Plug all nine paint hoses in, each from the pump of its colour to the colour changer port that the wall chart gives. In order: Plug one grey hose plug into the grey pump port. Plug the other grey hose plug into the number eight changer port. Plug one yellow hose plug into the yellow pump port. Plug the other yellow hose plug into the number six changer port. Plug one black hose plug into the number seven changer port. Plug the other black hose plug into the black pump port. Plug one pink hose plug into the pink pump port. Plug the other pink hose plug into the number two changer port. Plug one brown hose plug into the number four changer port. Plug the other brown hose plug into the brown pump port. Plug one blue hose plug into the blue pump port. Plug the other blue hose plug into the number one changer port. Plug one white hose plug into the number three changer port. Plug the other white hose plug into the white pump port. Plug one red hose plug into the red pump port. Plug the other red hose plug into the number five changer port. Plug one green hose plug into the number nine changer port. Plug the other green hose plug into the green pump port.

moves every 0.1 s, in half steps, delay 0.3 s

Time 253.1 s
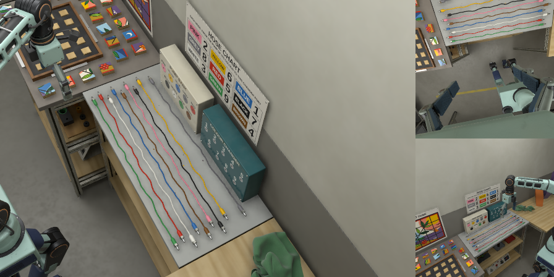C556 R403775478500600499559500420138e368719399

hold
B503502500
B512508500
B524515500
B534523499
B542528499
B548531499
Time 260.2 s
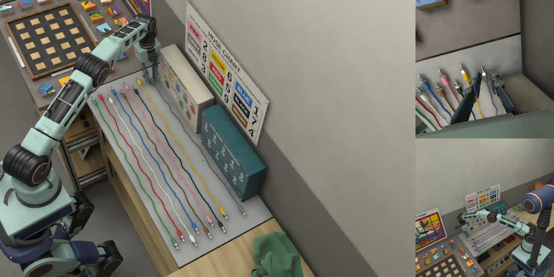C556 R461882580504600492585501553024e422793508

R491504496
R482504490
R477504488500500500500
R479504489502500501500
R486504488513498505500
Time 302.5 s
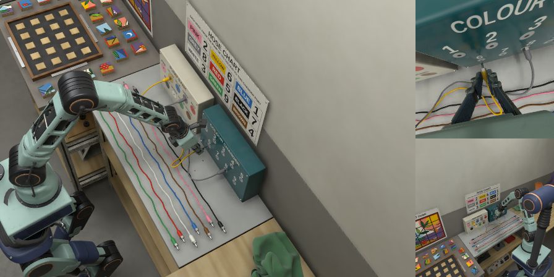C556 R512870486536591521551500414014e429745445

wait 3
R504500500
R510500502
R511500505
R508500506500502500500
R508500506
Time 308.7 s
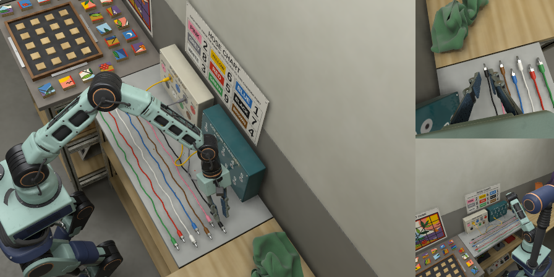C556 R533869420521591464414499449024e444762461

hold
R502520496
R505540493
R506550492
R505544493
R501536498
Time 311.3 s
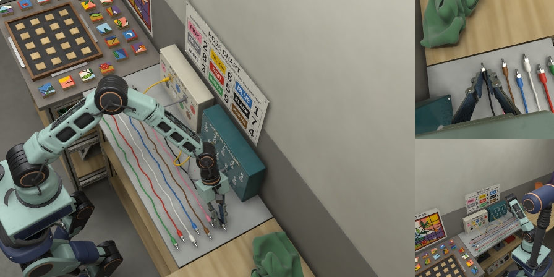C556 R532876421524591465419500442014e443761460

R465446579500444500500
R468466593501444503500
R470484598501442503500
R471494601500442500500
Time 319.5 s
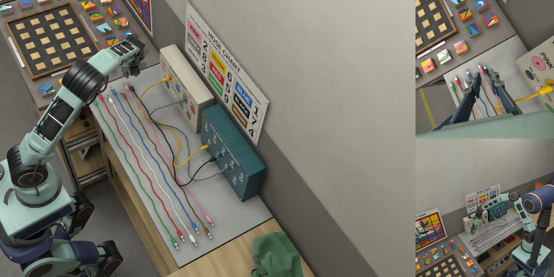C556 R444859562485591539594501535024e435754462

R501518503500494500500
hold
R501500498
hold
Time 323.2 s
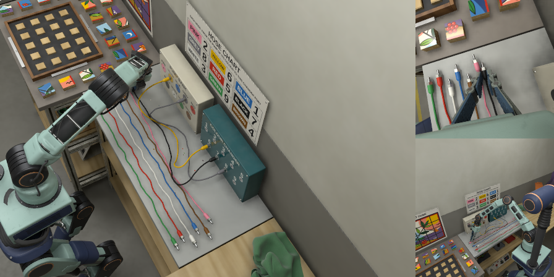C556 R443881565479591536587501549014e444767469

R504458484500546500500
R507448483500552500500
R515444480498554499500
R523444477498556499500
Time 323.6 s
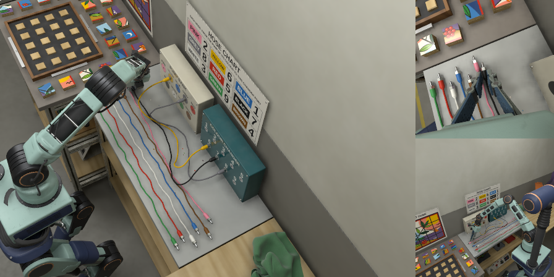C556 R444878564484591539593500537014e441762467

R533452477498556499500
R545466480500556500500
R554484486500554500500
R556498491500556500500
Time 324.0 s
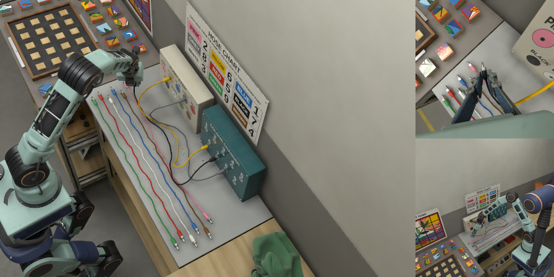C556 R447866560501591542600500498014e425748465

R551506493498556499500
R541514500498556499500
R533520505498556499500
R525522508499552497500
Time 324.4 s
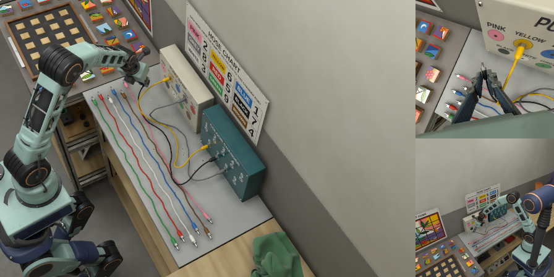C556 R459862556519591537588501452014e411744471

R518520510501546498500
R514518508501530498500
R511514505501514498500
R506510502
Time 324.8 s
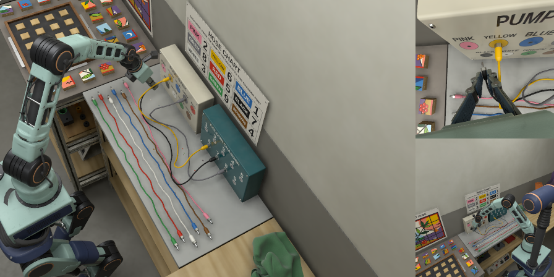C556 R465866557531591527566500425014e405747481

R502502501500502500500
hold
R500500500
hold
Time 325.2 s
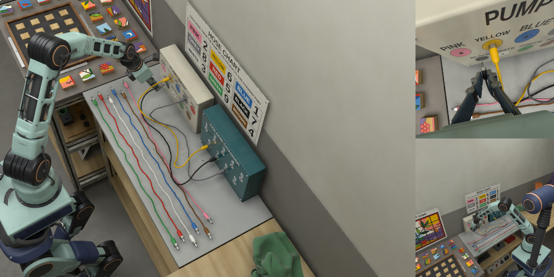C556 R467869558536591523554500416014e402751487

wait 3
R502502501
R506502502
R510502502499502502500
R509500504
R508500506
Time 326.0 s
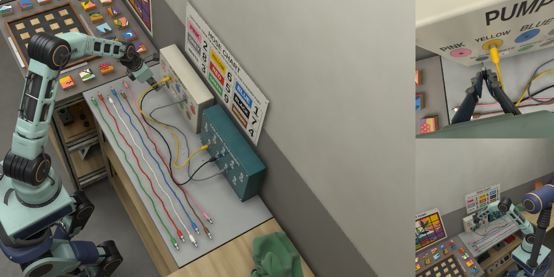C556 R468869558536591522554500416014e402751487

R510500506
R511500505
R512498507
R508500506
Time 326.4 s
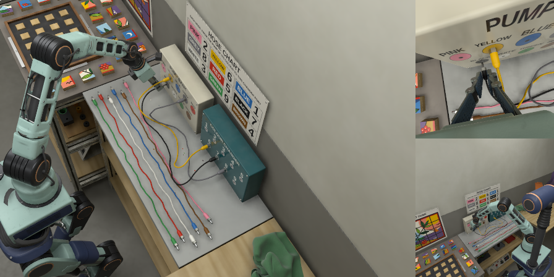C556 R470869559535591522553500415014e404752488

hold
hold
R500500500
R497500503500494500524
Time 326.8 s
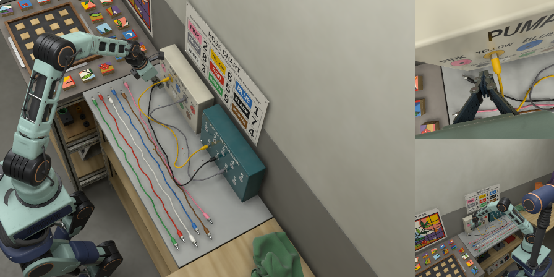C556 R472869560535591522553500415000e405753488

R492500510500486500500
R488500514500474500500
R486500518500464500500
R484502517500458500500
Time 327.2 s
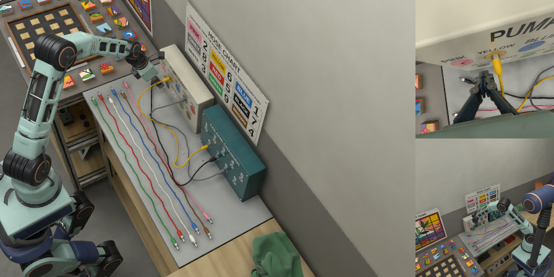C556 R471869561534591523556500417003e405753488

R484502517502456501500
R486500518502454501500
R488498514500454500500
R488500512500464500500
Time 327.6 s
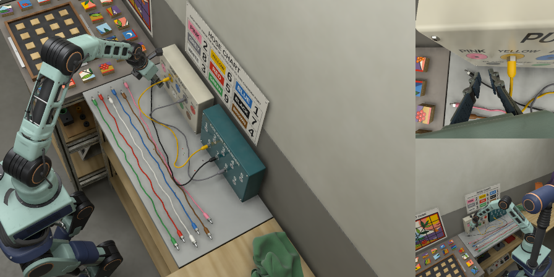C556 R468869565526591532578500438024e413752483

R491502511502476501500
R492502508502486501500
hold
hold
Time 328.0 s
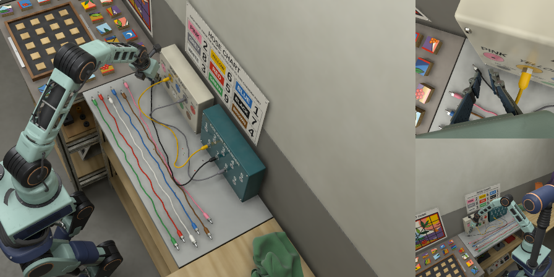C556 R465869568517591538592500460024e421753478

hold
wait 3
R498500506498490499500
R494500510499476497500
R495500513500464496500
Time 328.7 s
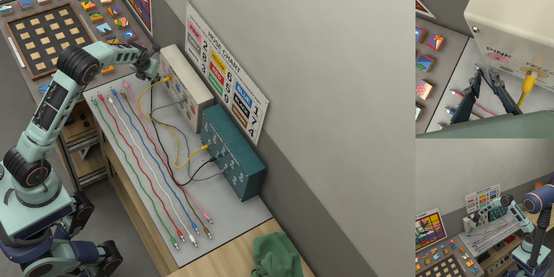C556 R465869568515591539593500463024e423754477

R494500510499460493500
R494500510498468495500
R494500508499480497500
R496502505500490500500
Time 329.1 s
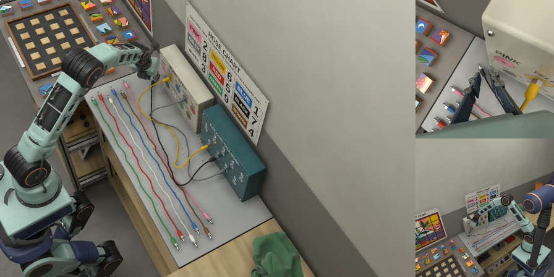C556 R464869570511591540598498478024e427755476

R499500502
hold
hold
hold
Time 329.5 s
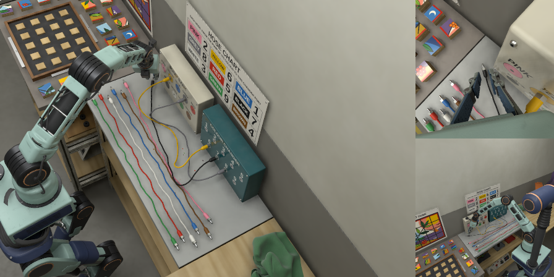C556 R463869572506591541600495496024e431758475

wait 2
R500520504
R500540511
R502550512501500498500
R501544509
R498536504
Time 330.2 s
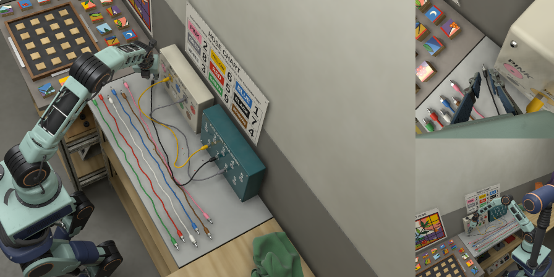C556 R463872572506591541600496496024e432760476

R499526502
R501514498
R501504498
hold
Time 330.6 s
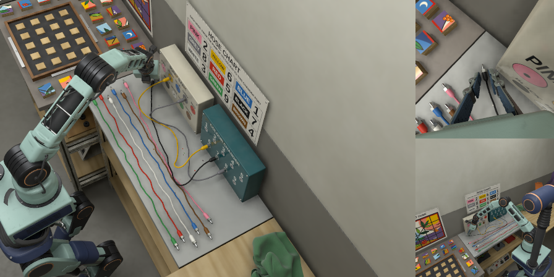C556 R463881574506591542600495496024e434764480

hold
R500504500500500500476
hold
hold
hold
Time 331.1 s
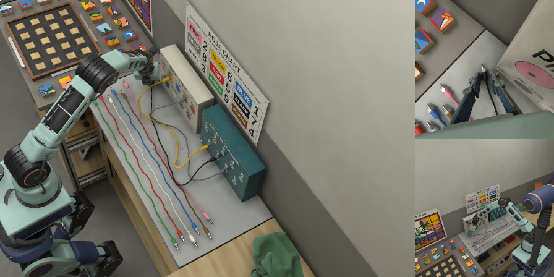C556 R463881574506591542600495495024e434764480

hold
hold
hold
hold
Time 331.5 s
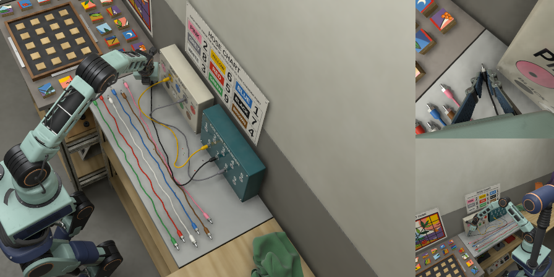C556 R462882574506591542600495496015e434764480

R500488494498504499500
R501472487500512500500
R499454482502528501500
R497446477501542503500
R497438471499550502500
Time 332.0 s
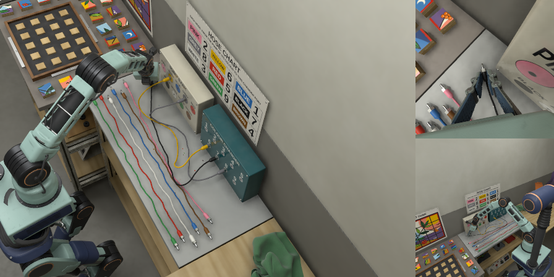C556 R463881574507591541600495494014e433763480

R498438462499550502500
R500448452501550503500
R503466447501550503500
R511494457499550502500
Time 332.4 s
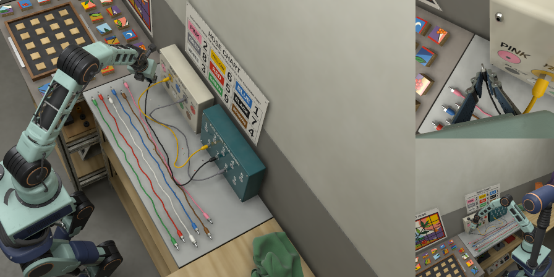C556 R462870569517590539594496467014e420753478

R519516471499550502500
R524530490499548502500
R524528506501544503500
R520524510500528500500
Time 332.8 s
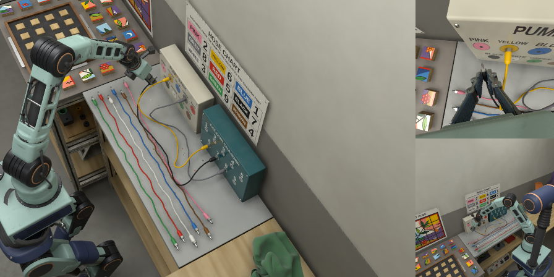C556 R463862558529590532576499435014e406746477

R514518508500514500500
R507510503
hold
hold
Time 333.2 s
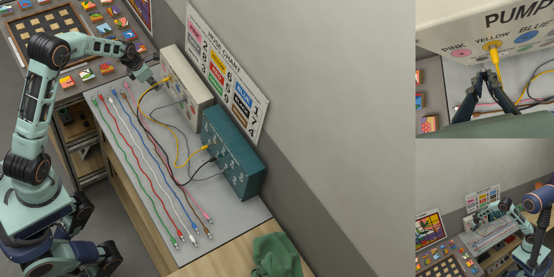C556 R468868558536591522553500415014e401751487

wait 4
R502500501
R506500502
R507500503500502500500
R509500504
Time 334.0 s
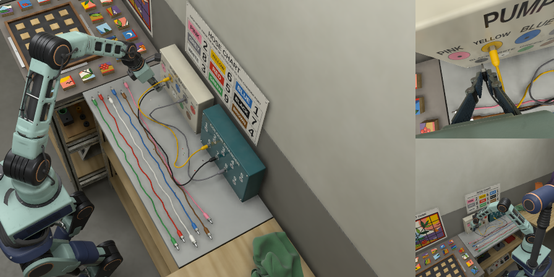C556 R469869559536591521551500414014e402752488

R509500504
R511500505
R510498506
R510498506
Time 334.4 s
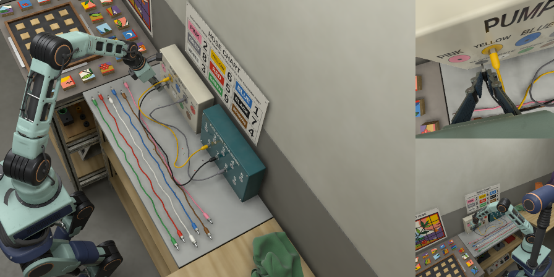C556 R470869559536591521551500414014e403753489

R510498506
hold
hold
R509498504
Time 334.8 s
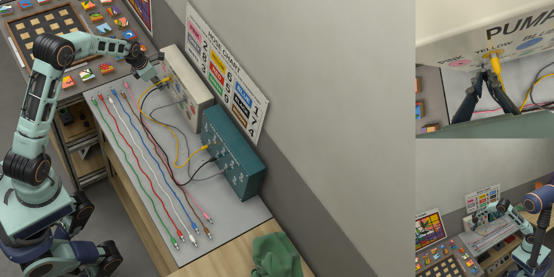C556 R472869560536591520550500414014e404754490

R514498508504500495500
R520496510
R521496511502498494500
R527494513504498495500
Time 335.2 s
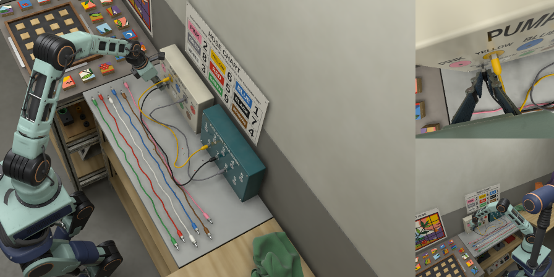C556 R473869561536591521551500414014e404754490

R525494513505500493500
R521496511
hold
hold
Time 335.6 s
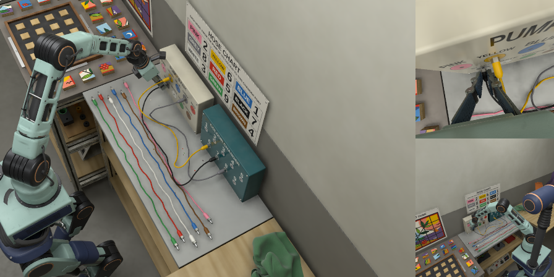C556 R474869562536591521551500414014e405755491

R507496503503500499500
R499498497501500503500
R497498497
hold
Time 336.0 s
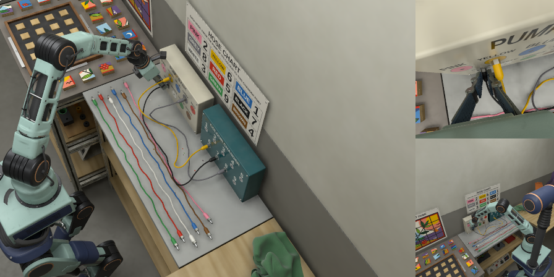C556 R474870562536591521551500414014e405755490

hold
R500500500
hold
hold
hold
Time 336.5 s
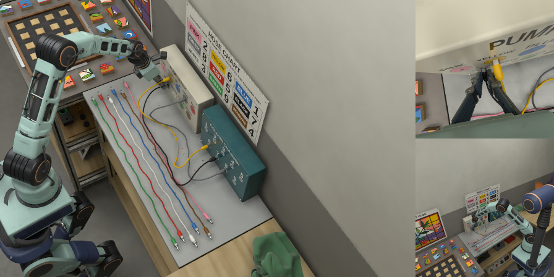C556 R474870562536591522551500414014e405755490

R498500499500500500510
R498500499500500500506
hold
hold
hold
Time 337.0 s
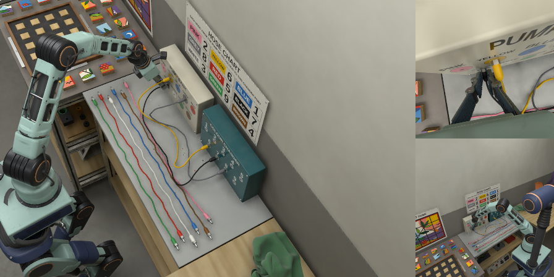C556 R474870562536591521551500414015e405755490

hold
R493484495
R485466489500498500500
R478448486500488500500
R476438485500476500500
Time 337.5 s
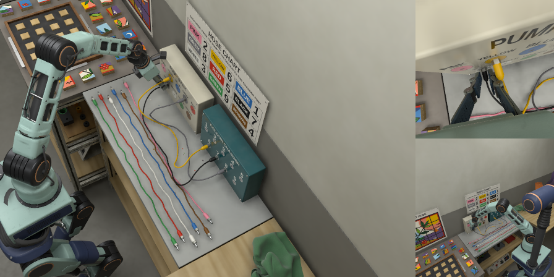C556 R474869562536591521551500414020e405755490

R470430483500462500500
R461424484499452502500
R448424489499446502500
R438436498500446500503
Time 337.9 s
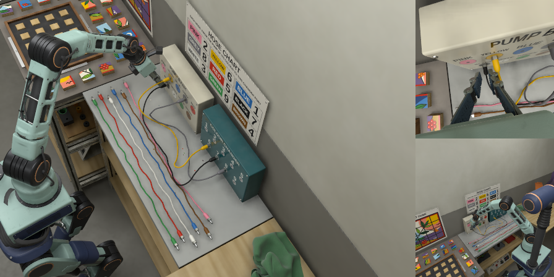C556 R469858559533591526561500421021e403745478

R423458507500446500500
R416482515499446502500
R421514523499446502500
R431544525499446502500
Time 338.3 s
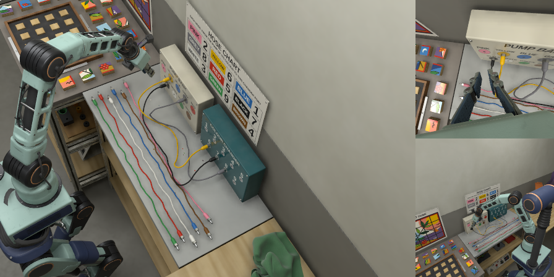C556 R459844557523591535584500447021e403739466

R454564522499446502500
R475572518502446501500
R490568513502446501500
R495562511500446500500
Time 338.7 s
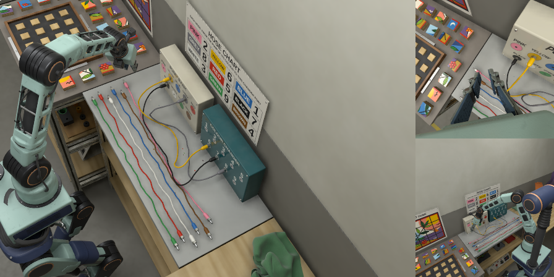C556 R442846561507591541599500484024e406738463

R499554508500446500500
R500546506502448501500
R500536504501462503500
R498528504500478500500
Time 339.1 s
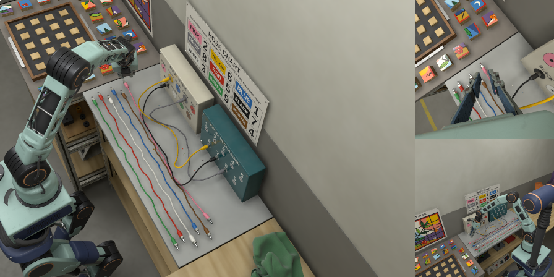C556 R438862564488591540596500530024e425750468

R497514501500490500500
hold
hold
R500500500
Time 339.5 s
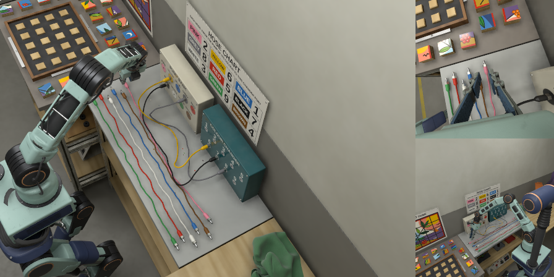C556 R438869565478591536586501551024e432756470

hold
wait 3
R495518513
R489536526500502500500
R489548526500504500500
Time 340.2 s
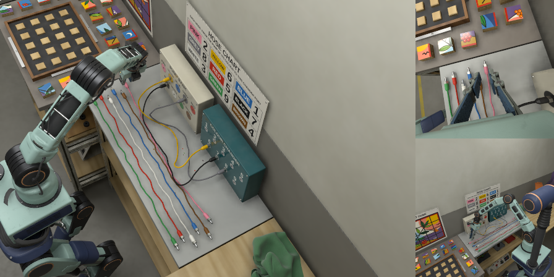C556 R438869565477591536585501552024e433757470

R495548513501506498500
R498540504501506498500
R499530502
R500516500500502500500
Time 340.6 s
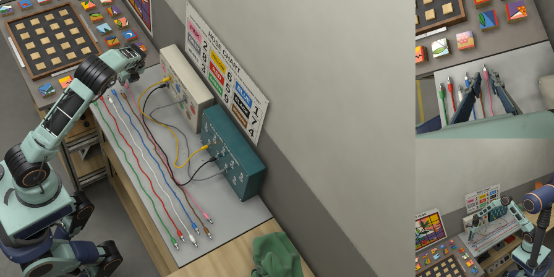C556 R436878569479591536587501550024e434762476

hold
R500504500
hold
R500504500500500500490
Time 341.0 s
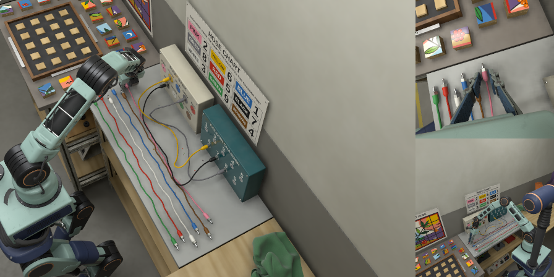C556 R436882570479591537587500548024e435763477

R500504500500500500490
R500504500500500500490
R500504500500500500492
R500504500498500499492
R500504500498500499492
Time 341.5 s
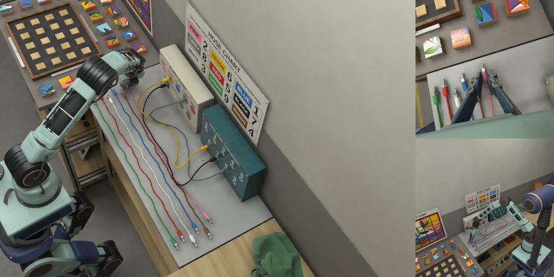C556 R436882570479591537587500548015e435763477

hold
R503504499500500500500
hold
hold
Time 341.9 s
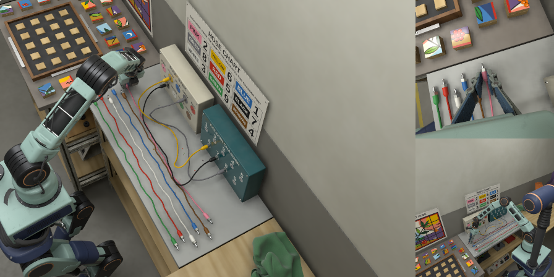C556 R436882570479591537587500548014e435763477

R502488496500506500500
R503470493500516500500
R502452490500532500500
R503440488498546499500
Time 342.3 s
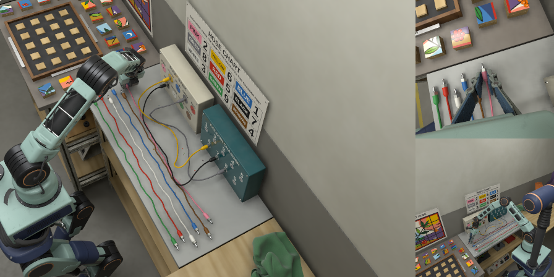C556 R437881570480591537588500547014e435762477

R504430486498554499500
R505422483500556500500
R510418482500556500500
R519418482498556499500
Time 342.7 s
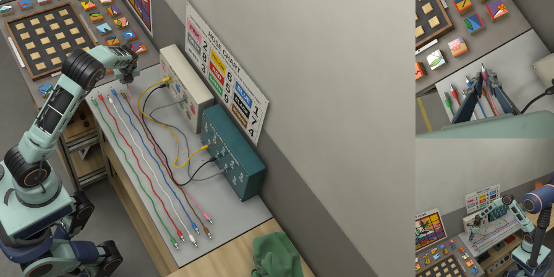C556 R437869567492591541598500518014e422750473

R537430485498556499500
R553446488498556499500
R566468493500556500500
R568488498500556500500
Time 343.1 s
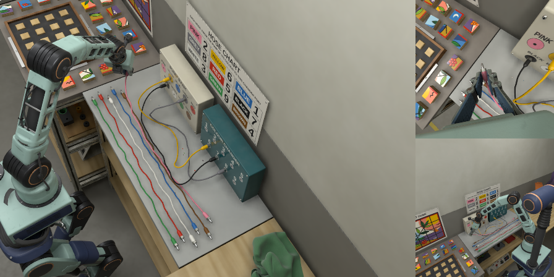C556 R440854563508591541598500481014e407741469

R565502501500558500500
R557506504498558499500
R544510510499554497500
R533516514501548498500
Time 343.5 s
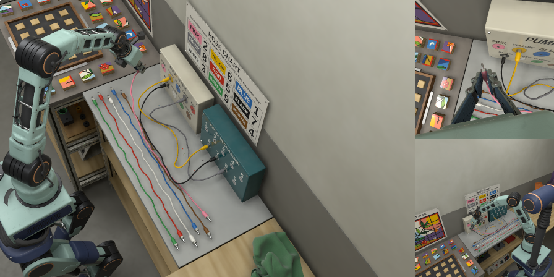C556 R456848562525591533578500438014e399741473

R525518513501532498500
R518516510501514498500
R509508504500504500500
hold
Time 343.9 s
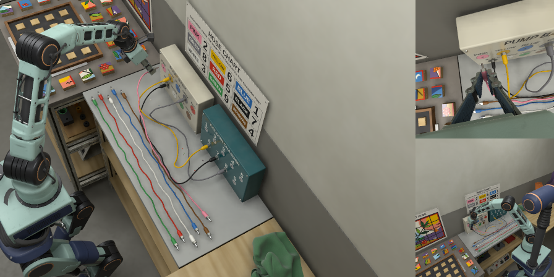C556 R463850564535591522555500416014e396746482

R500500500
hold
hold
hold
hold
